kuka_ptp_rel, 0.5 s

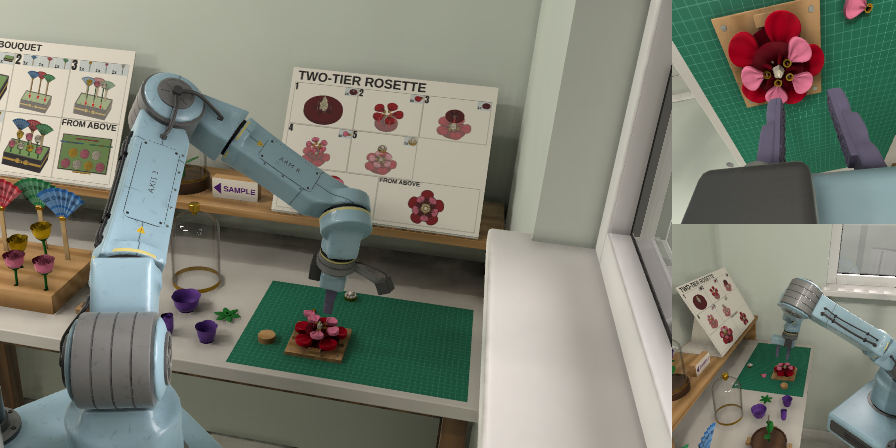R joints 125 -57 112 118 -84 -76 18, 505 107 86, 3 18 -98, 76 63 14, 34. Torso joints 460. Camera -261 -729 775, 61 67 -42, 75 -66 5

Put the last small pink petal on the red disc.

PTP_REL {A1 -8.95, A2 -3.82, A3 -3.54, A4 0.91, A5 8.46, A6 7.35, A7 -38.89}
